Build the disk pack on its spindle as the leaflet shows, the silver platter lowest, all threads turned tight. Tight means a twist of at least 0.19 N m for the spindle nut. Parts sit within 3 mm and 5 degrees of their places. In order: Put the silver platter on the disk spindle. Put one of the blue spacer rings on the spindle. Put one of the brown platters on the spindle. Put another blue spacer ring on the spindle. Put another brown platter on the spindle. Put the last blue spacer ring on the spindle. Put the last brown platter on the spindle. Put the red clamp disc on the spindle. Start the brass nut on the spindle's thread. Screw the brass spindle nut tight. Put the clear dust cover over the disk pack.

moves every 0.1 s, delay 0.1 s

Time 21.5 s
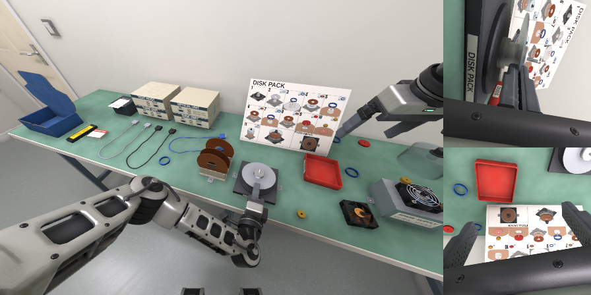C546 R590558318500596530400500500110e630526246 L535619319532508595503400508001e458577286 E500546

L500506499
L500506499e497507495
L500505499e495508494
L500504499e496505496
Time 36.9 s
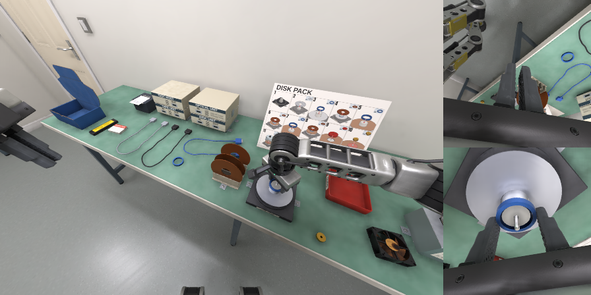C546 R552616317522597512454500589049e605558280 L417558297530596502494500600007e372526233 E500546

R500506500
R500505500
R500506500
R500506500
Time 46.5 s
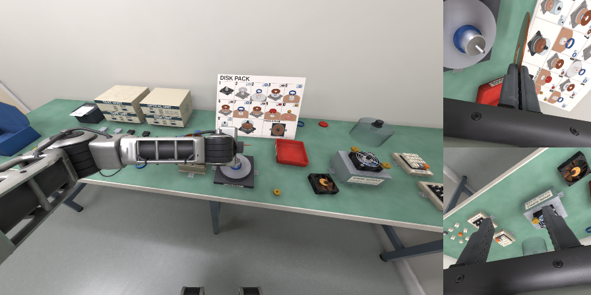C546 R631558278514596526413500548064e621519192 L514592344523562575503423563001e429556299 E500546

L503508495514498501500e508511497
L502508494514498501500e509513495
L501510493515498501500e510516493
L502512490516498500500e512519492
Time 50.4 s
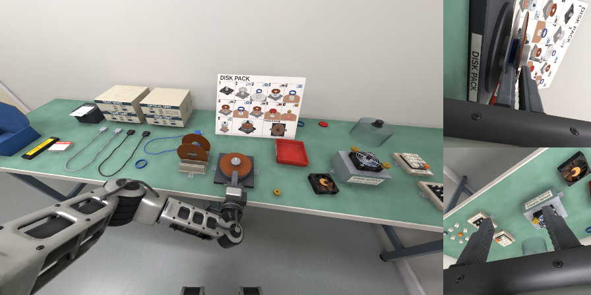C546 R631558278514596526413500548064e620519192 L516619332515509599501400509007e445579286 E500546

L496477485
L489470494497498498500e484488509
L474474503491496495500e472484510
L463485509487494493540e462484506
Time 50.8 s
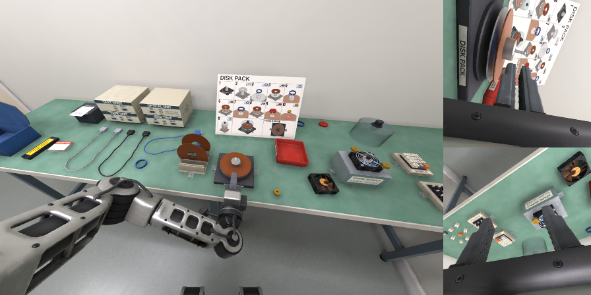C546 R631558278514596526413500548064e620519193 L513611326514511598500401511007e440578287 E500546

L458498513485493493540
L457506514484493492540
L457509515484493492532
L457509514484493492500e460483492
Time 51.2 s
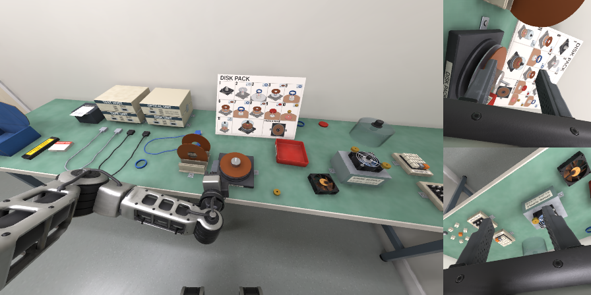C546 R631558278514596526412500548064e620519193 L496608330507531595488406531052e423572288 E500546

L457509514484493492500e462480492
L457509513484493492500e463480489
L457509513484493492500e465480487
L457509512484493492500e468479486
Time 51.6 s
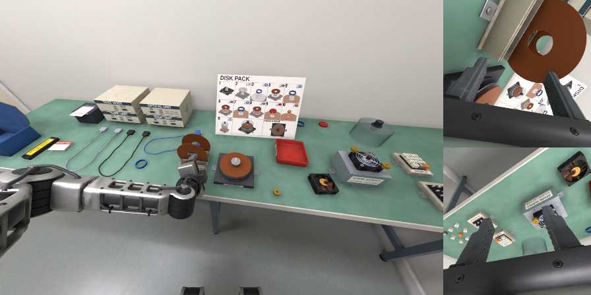C546 R631559278514596526413500548064e620519192 L478612336503552585473418551075e407564284 E500546

L457508512484493492500e471478486
L457508511484493492500e474478486
L458508511484493492500e478479487
L458508511484493492500e481480488
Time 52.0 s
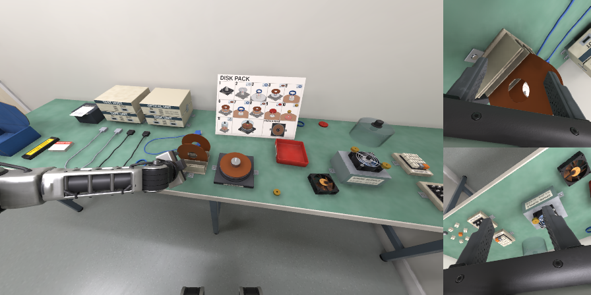C546 R631559278514596526413500548064e620519192 L460616342502570571458436564075e394555278 E500546

L458508510484493492500e485481490
L458508510484493492500
L458508509483493492500
L459508509483493492500
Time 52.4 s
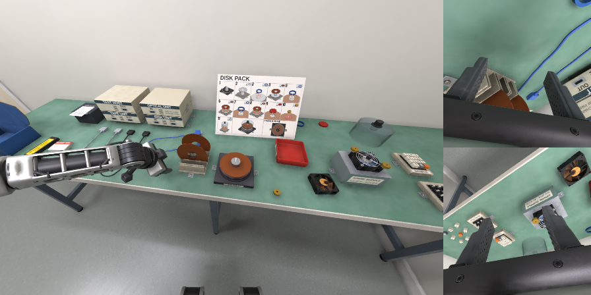C546 R631558278514596526413500548064e620519193 L442619346505584553445458572075e387547273 E500546

L459507509484493492500
L459507509484493492500
L460506509484493492500
L467505507486494493500
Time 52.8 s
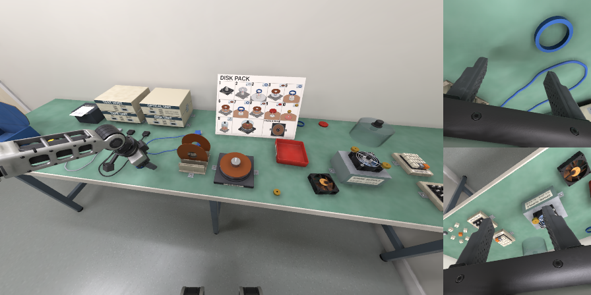C546 R631558278514596526412500548064e620519193 L424622351511594533434482573075e386544273 E500546

L475504505489496494500
L485503503494498497500
L493501502498499499500
hold
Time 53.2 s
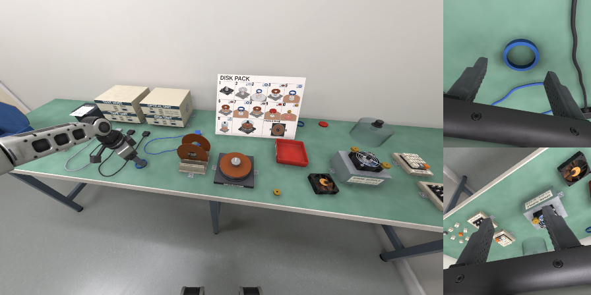C546 R631558278514596526413500548064e621519192 L412624353517597518429499570075e389546276 E500546

hold
hold
L500508501
L501515501
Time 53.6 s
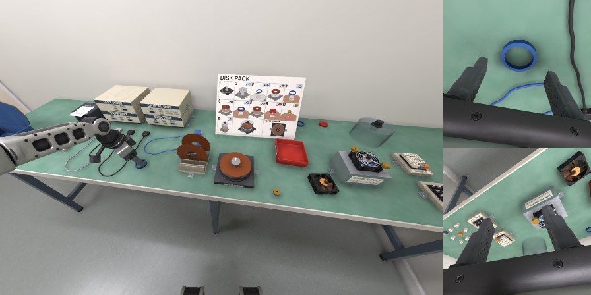C546 R631558278514596526413500548064e620519192 L412624353517597518428500570075e390546277 E500546

L501517501499500500500
L501513501
L501508501
hold
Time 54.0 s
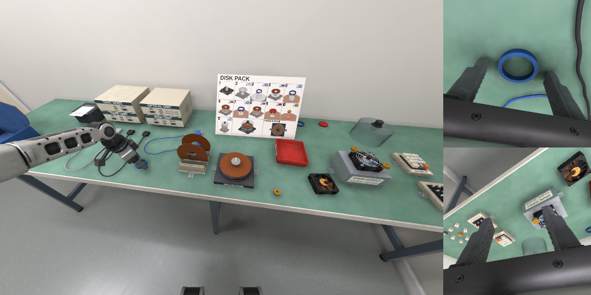C546 R631558278514596526413500548064e620519192 L412630354517597517428500570075e392549278 E500546

hold
L499499500500500500460
L499499500500500500460
L500500500500499500460
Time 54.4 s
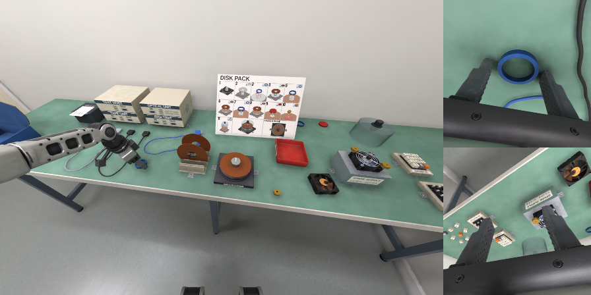C546 R631558278514596526413500548064e620519193 L412630354517597517428500570050e392549279 E500546

L500500500500500500490
L500500500500500500490
L500500500500500500490
hold
hold
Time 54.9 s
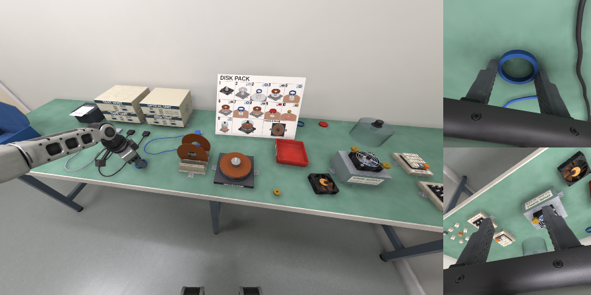C546 R631558278514596526413500548064e620519193 L412630354517597517428500570049e392549279 E500546

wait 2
L500484499
L499468499e490482495
L499455499500502500500e488476493
L501450499500504500500
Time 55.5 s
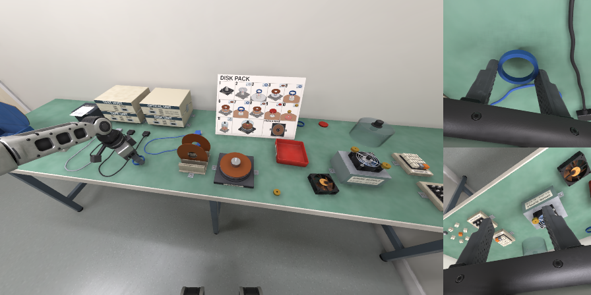C546 R631559278514596526413500548064e621519193 L412622354517597518428500570049e390546277 E500546

L506448499500505500500
L513449499500506500500
L527459498500506500500
L540470497499506500500
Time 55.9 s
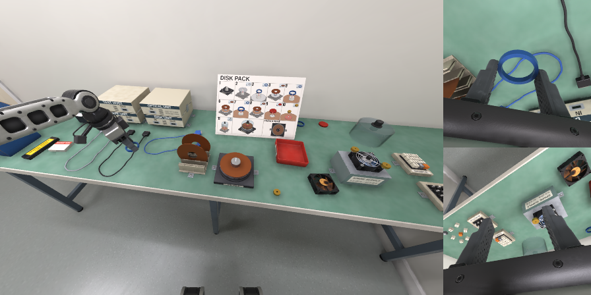C546 R631558278514596526413500548064e621519193 L416600353518597517434499575049e386537275 E500546

L550484497499506500500e510492514
L553493497500506500500
L555499496500505499500
L555500496500505499500
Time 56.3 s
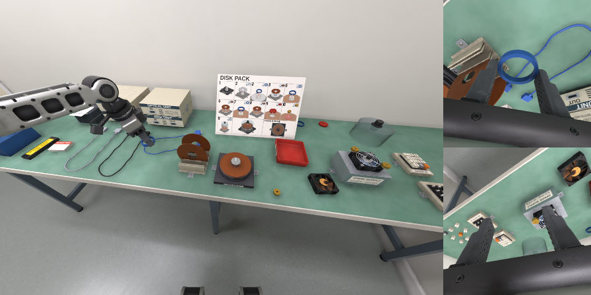C546 R631558278514596526413500548064e620519193 L437594351519597515441500580049e390534280 E500546

L555501496500505500500
L555500496500505500500
L554500496500505499500e525499521
L554500496500505499500
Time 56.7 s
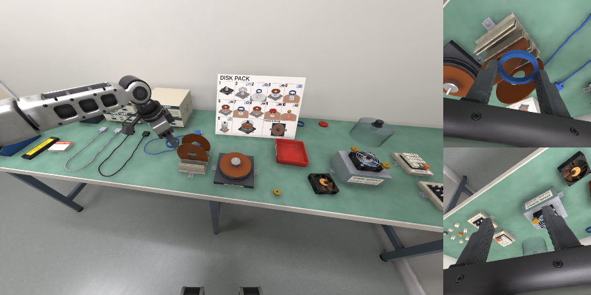C546 R631558278514596526413500548064e620519193 L460594350521597513447500584049e399535289 E500546

L555500496500505500500
L555500496500505500500
L554500496501505500500
L554500496501505500500
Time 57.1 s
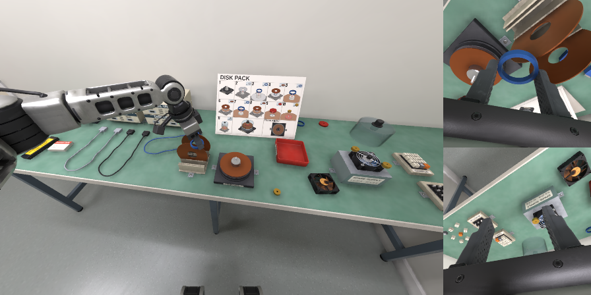C546 R631558278514596526413500548064e621519193 L484594348522597511453500588049e412535297 E500546

L554500496500505500500e542499515
L554502496500505499500e544499513
L552507496500505499500
L547514496500505500500
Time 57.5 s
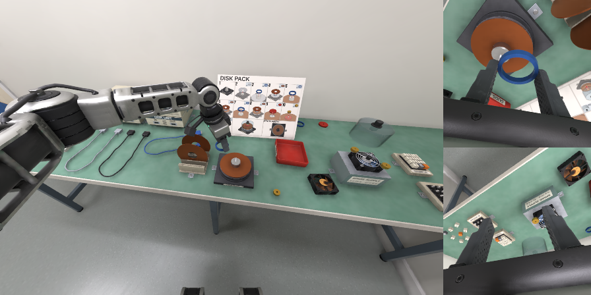C546 R631559278514596526412500548064e620519193 L507595346523597510460500592049e430536304 E500546

L532518498501504500500
L516520499501503500500
L504522500500502499500
L501525500
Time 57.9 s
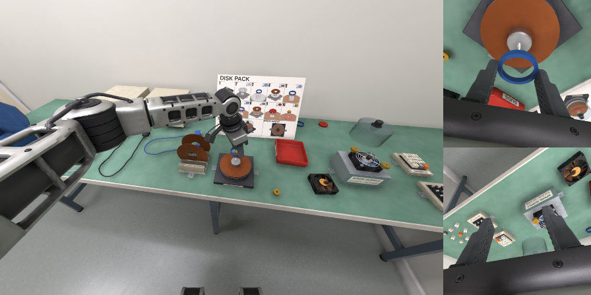C546 R631559278514596526413500548064e620519192 L519603345523597509465500594049e443541305 E500546

L499524500
L500521500
L500513500
hold
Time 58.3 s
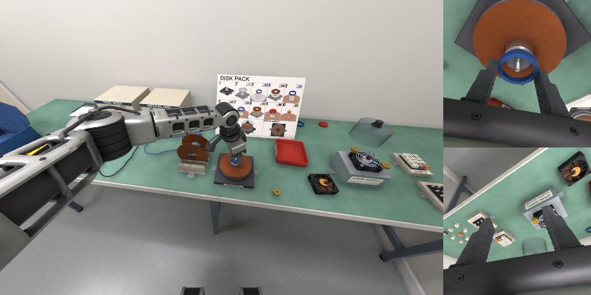C546 R631559278514596526413500548064e620519192 L518612345524597508465500594049e444546304 E500546

hold
hold
L499501500
L498503499
L498504499
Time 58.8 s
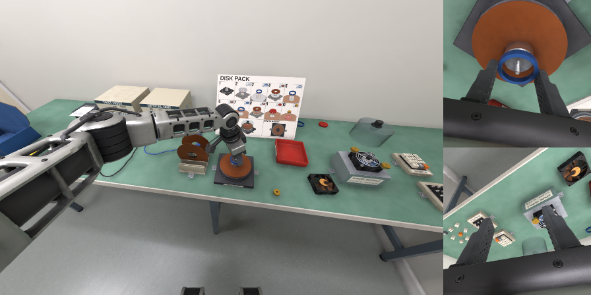C546 R631559278514596526413500548064e620519192 L518613345524597509465500594049e445547304 E500546

L499505499
L500505500
L500506500
L500505500
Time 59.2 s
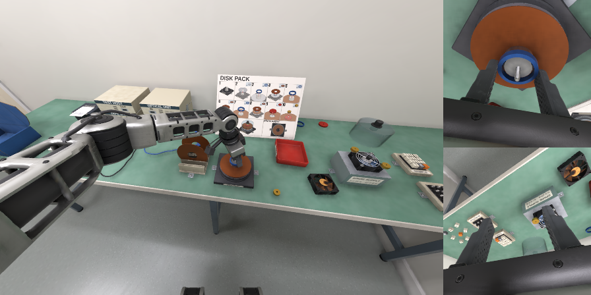C546 R631559278514596526413500548064e620519192 L518615345524597508465500594049e444548303 E500546

L500505500500500501500
L500505500e504499501
L500506500e501499500
L500505500
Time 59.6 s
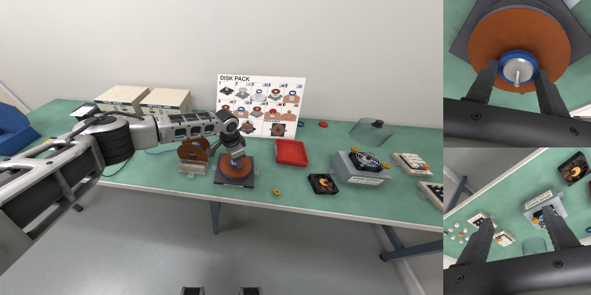C546 R631559278514596526413500548064e620519192 L518617345523597509465500594049e445548303 E500546

L500505500
L500504500
hold
hold
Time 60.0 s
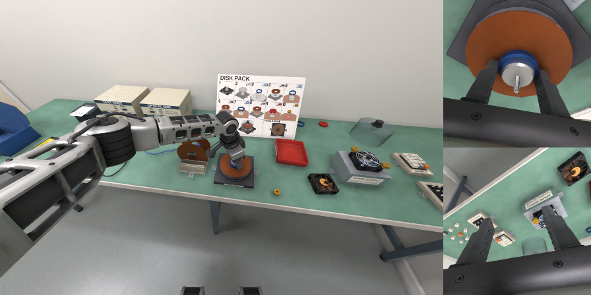C546 R631558278514596526413500548064e620519193 L518619345523597508465500594049e446549303 E500546

L500501500500500500515
hold
hold
hold
L500497500
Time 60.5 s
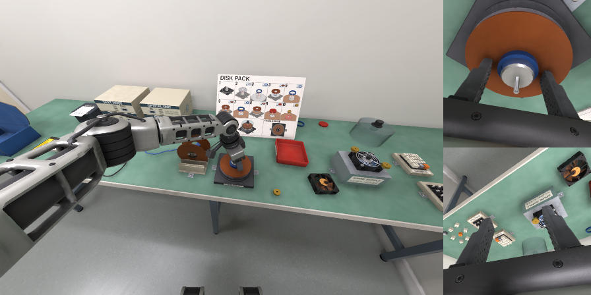C546 R631558278514596526413500548064e621519193 L518619345523597508465500594064e446549303 E500546

L500484500
L500470500
L500462500500501500500
L500461500500502500500
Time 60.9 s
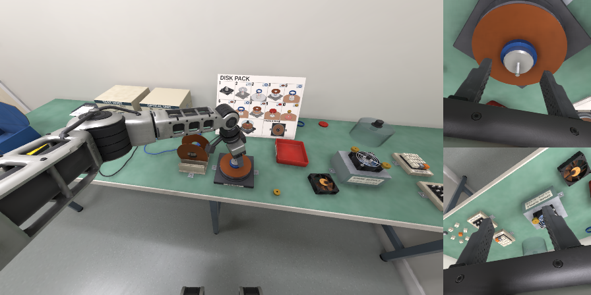C546 R631558278514596526413500548064e621519193 L518611345523597509465500594064e444546304 E500546

L500468500500503499500
L498475500500504499460e494485502
L488475501500508499460
L477473503500511499463
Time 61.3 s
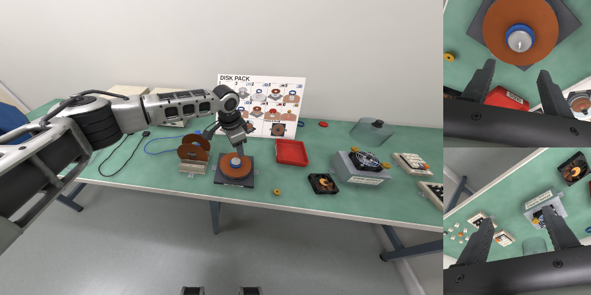C546 R631558278514596526413500548064e620519192 L517598345524597508471500596040e442539305 E500546

L473482504500510499500
L473493504500508500500
L467498505500508500500
L458500506500509499500
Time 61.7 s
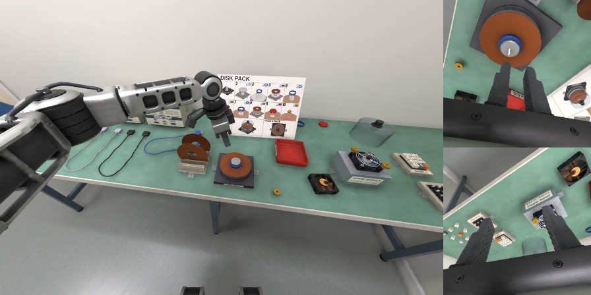C546 R631559278514596526413500548064e620519192 L506591346526596504484500599019e433536304 E500546

L451500506499510499500
L448500507499511499500e468499489
L452500507500510499500e472499489
L457500506500509499500e477499490
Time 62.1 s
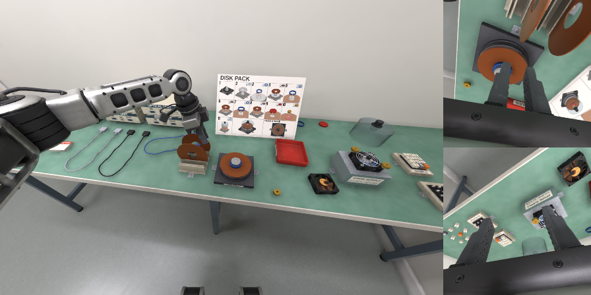C546 R631558278514596526413500548064e620519192 L485591349528596500499500600019e419537300 E500546

L464501505500508500500
L470500505500507500500
L474501503500506499500
L477502503500505499500
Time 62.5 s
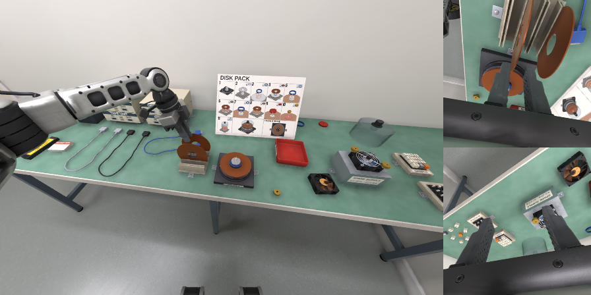C546 R631558278514596526413500548064e620519192 L471591351529596497511500599019e411537297 E500546

L486502502500503500500
hold
L500500500
hold
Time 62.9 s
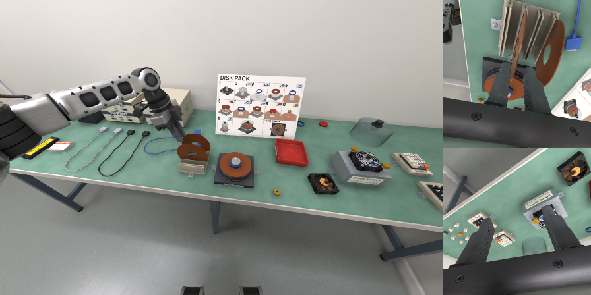C546 R631558278514596526413500548064e620519192 L466592352529596496514500599019e408537295 E500546

L500501500
L503508500
L505515500
L506518499
L505517499
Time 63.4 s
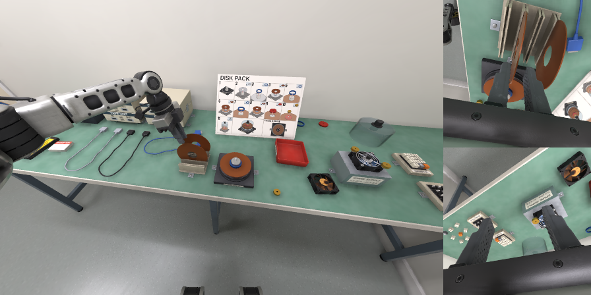C546 R631558278514596526413500548064e621519193 L467595352529596496514500599019e409539295 E500546

L504515499
L504512500
L503507500
hold
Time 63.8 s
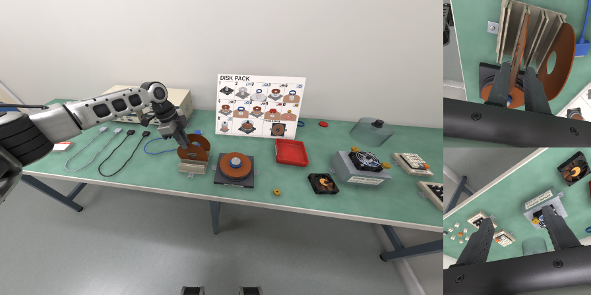C546 R631558278514596526413500548064e621519193 L469601352529596496514500599019e411542296 E500546

hold
L500499500500500500482
hold
L500500500
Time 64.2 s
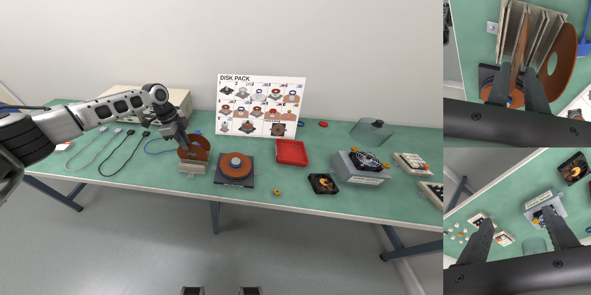C546 R631558278514596526413500548064e621519193 L469602352529596496514500599010e411542296 E500546

hold
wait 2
L500486500e498489501
L500472500e497484501
L502463500
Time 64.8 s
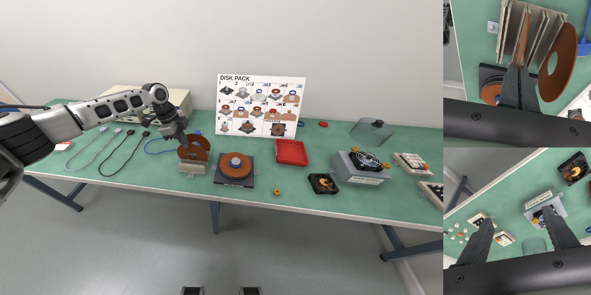C546 R631558278514596526413500548064e621519192 L469600351529596495514500599002e411541296 E500546

L507464499
L520467498
L535472496
L546478494502500500500
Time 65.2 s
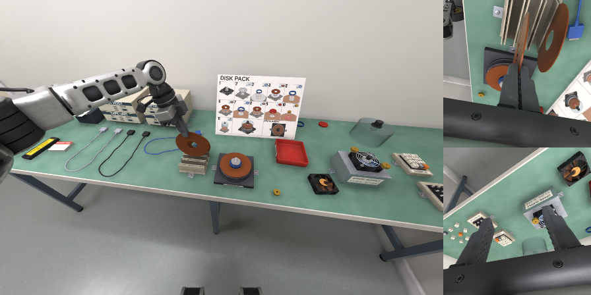C546 R631559278514596526413500548064e621519192 L473585351529596496514500599001e412535297 E500546

L550483493504500500500e524490511
L546492494510499500500e518491508
L540501495515498500500e510494504
L531507497518497500500e504500501
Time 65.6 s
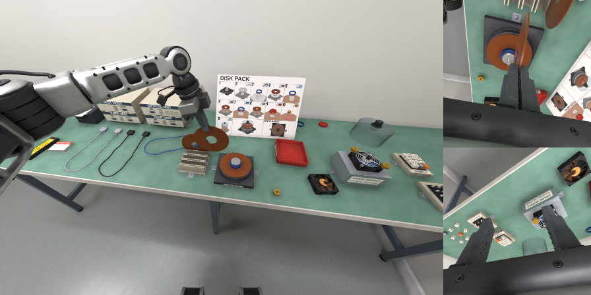C546 R631559278514596526413500548064e620519192 L492578348528596503514493599001e421531301 E500546

L524509498519497500500e503503501
L519512498519497500500e500502500
L516513498519498500500
L515511498518498500500
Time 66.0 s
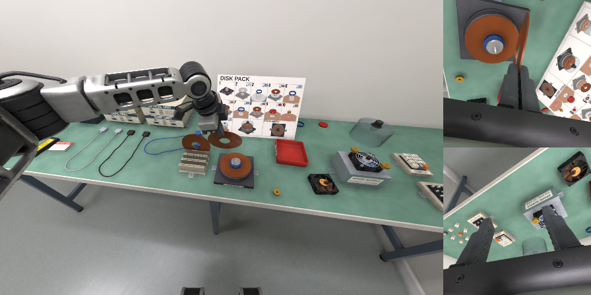C546 R631558278514596526413500548064e621519193 L503582347527591530510467594001e422530302 E500546

L514511498518497500500
L513512497519497500500
L512512497519497500500
L511512497519497500500
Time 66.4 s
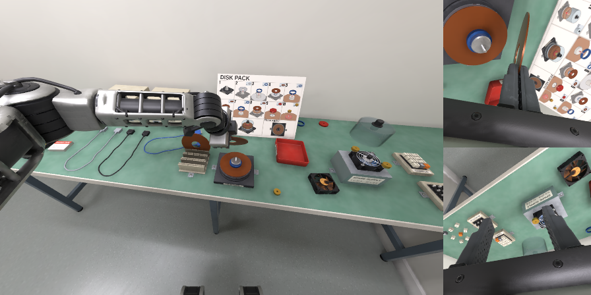C546 R631558278514596526413500548064e621519193 L510587346526580554507442581001e425533303 E500546

L510512496519497500500
L508512494519497501500
L506511494518498501500
L505509494515498500500
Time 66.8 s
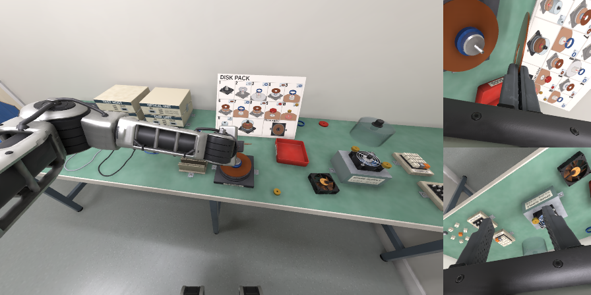C546 R631558278514596526413500548064e621519193 L514592344522562575504422563001e431541303 E500546

L503508495513498500500
L502508494514498500500
L502510493515498501500
L502513490517498501500e518519495
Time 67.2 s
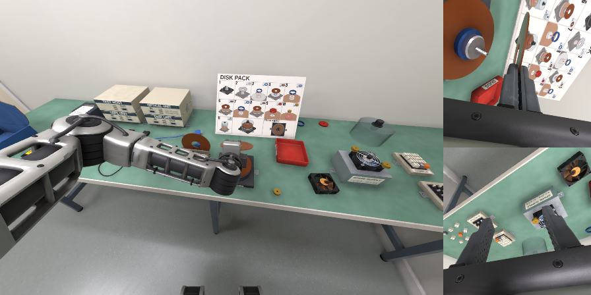C546 R631558278514596526413500548064e621519193 L515596342520545587502411545001e436549302 E500546

L502514487518497500500e520521493
L501514485517497500500
L500514485515498500500
L500513487512499500500
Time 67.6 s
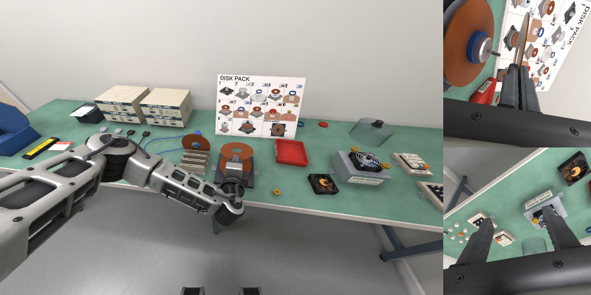C546 R631559278514596526413500548064e620519192 L516602337516522596501402522001e444559300 E500546

L500513490508499500500e507519490
L500515495504499501500e501520489
L499517498
L499512500
